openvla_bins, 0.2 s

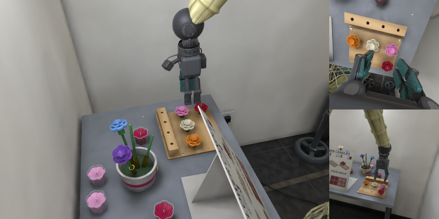R 83 -54 900, 8 78 62, -13 -61 78, 62. Camera 671, -4 -76 -65

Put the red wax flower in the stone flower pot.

148 130 149 130 118 123 142
